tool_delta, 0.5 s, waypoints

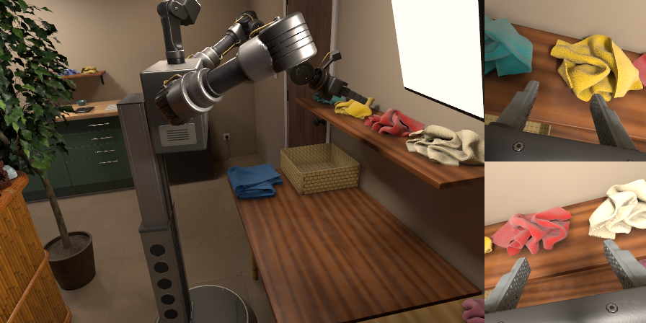R 342 230 994, 87 47 16, 18 0 -98, 88. L 328 258 1436, 79 60 15, 18 1 -98, 63. Base. Camera 822, -2 40 92, 100 6 0

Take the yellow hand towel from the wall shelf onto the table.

R500500499500501500500 L498541541499484500492 B500500500
